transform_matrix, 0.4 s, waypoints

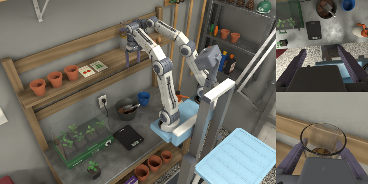R 909 42 774, 87 31 -38, 34 -94 0, 77. L 636 185 666, 0 0 -100, 0 -100 0, 80. Camera -365 992 1521, 58 -49 -65, -65 -76 0
right matrix: 0.356 0.337 0.872 0.909 0.124 -0.941 0.314 0.042 0.926 -0.004 -0.377 0.774; gripper: 0.077
left matrix: 1.000 0.000 0.000 0.636 0.000 -1.000 0.000 0.185 0.000 0.000 -1.000 0.666; gripper: 0.080

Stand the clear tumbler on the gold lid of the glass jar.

right matrix: 0.350 0.340 0.873 0.922 0.123 -0.941 0.317 0.047 0.929 -0.004 -0.371 0.767; gripper: 0.066
left matrix: 1.000 0.000 0.000 0.635 0.000 -1.000 0.000 0.185 0.000 0.000 -1.000 0.667
